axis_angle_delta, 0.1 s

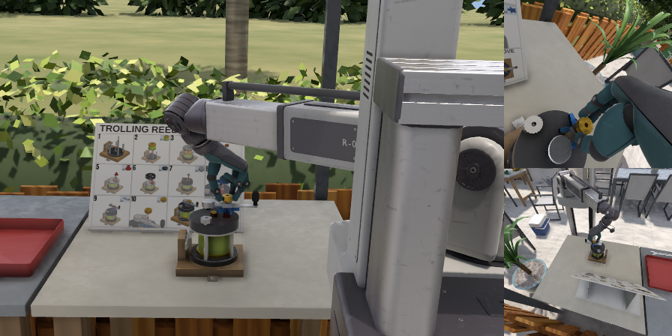R 527 409 176, 1 2 -100, 43 -90 -1, 20, tips 13 29 122, 24 62 123, 6 64 123, -8 28 66, -17 31 57. Base. Camera -727 331 621, 96 2 -29, 3 -100 3

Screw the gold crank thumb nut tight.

position: 0.0 0.0 0.1; rotation: -0.09 0.06 -0.99 7.4; gripper: 2.1; thumb: 0.1 0.0 0.0; index: 0.0 0.1 0.0; middle: 0.0 0.1 -0.1; ring: 0.0 0.0 0.0; little: 0.0 0.0 0.1
base: 0.0 0.0 0.0
